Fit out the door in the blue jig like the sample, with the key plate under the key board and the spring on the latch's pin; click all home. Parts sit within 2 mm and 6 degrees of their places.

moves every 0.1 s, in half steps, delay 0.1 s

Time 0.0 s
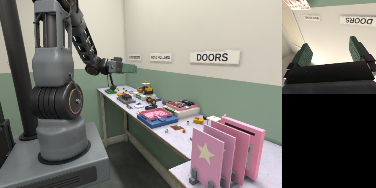C513 R489517439599511489510512599094e433455381

hold
B500500503
B500500509
B500500519
B500500530
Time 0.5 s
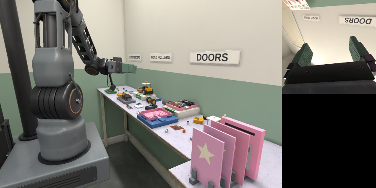C513 R488517440599511490509512599094e432455382

B500500540
R499500502 B500500548
B500500555
B500500562
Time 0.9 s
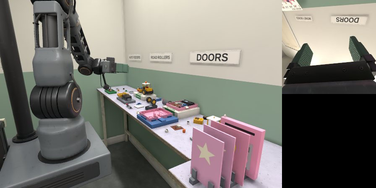C513 R476517449599511504495512599094e430455384

B500500569
B500500574
B500500579
R499500498 B500500582
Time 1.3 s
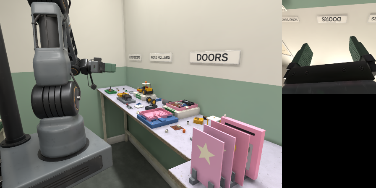C513 R460517459597511522477512596094e426455385

B500500585
B500500585
B500500585
B500500584
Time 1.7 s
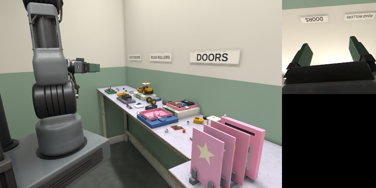C513 R435517466589511545454512588094e421455387

B500500582
B500500578
B500500572
B500500567
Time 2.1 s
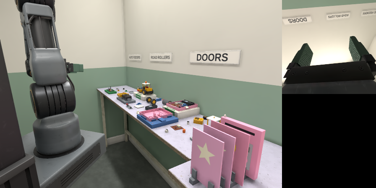C513 R408517467574511566433512573094e414455387

B500500560
B500500553
B500500544
B500500535
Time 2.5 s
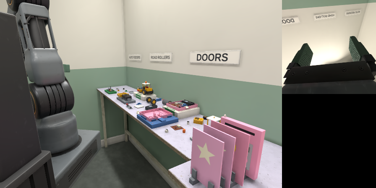C513 R392517464563511577422512562094e410455386

R502500502 B500500525
B500500516
hold
B503500495
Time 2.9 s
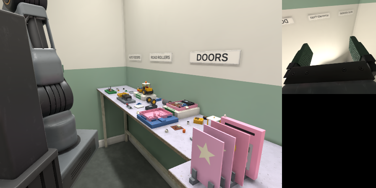C513 R386517463559511580419512557094e409455385

B507500483
R502500502 B513500469
B518499458
R504500502 B523499447
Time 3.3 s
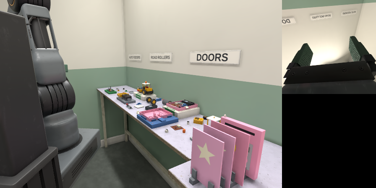C513 R393517468563511577422512562094e410455388

B526498439
B530498432
B533498427
B535498424
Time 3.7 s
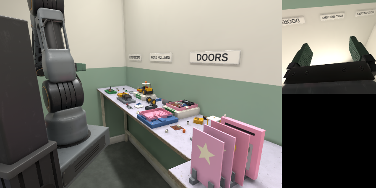C513 R418517484578511562437512577094e419455403

B536497419
B536497418
B535497421
B534497426
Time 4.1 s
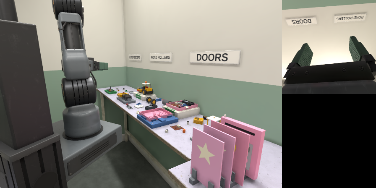C513 R450517495590511542457513589094e432455416

B532498430
B529498437
B525498444
B520498453
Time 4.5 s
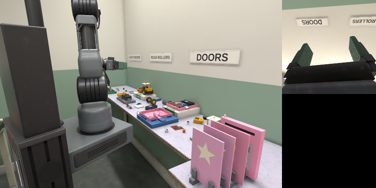C513 R478517498597511524475513596094e444455425

B515499466
B510499478
R497500500 B505499488
R497500500
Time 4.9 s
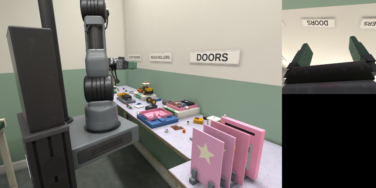C513 R488517498598511517482513598094e450455427

hold
hold
hold
R505514503499508508474 B500500500
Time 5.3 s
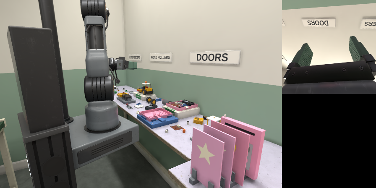C513 R488517498598511516482512598094e450455427

R511530507501516520500
R516556515503528534500
R515578521506538547500
R510596531512546558500
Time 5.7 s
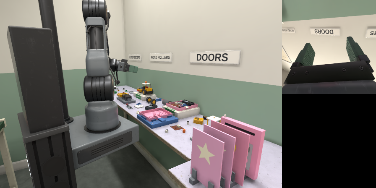C513 R490526500596528502495509599077e449456432

R504604539518550564500
R497606549522552566500
R491604560526552565500
R488600573532552562500
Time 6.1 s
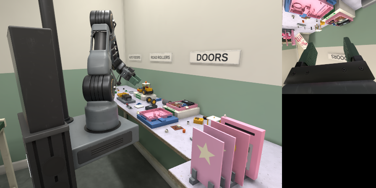C513 R490550511565572475535501594068e454464454

R489596583536552558500
R494598595539552556500
R500598599541550552500
R507592594539546543500
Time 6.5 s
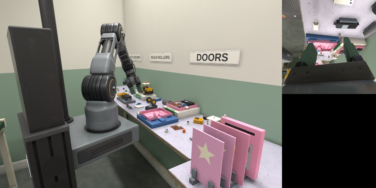C513 R489571530522596482568498573068e463477469

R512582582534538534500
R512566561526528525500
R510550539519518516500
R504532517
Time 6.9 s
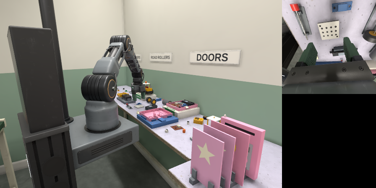C513 R491585544501600499583500556068e470488476

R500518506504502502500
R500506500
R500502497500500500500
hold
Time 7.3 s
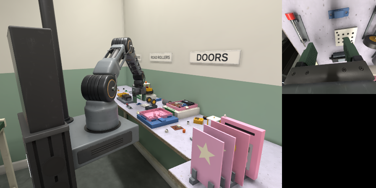C513 R491588544500600500583500555068e471489477

hold
R510502512501502502496
R522504526504502502500
R534508540505504503500
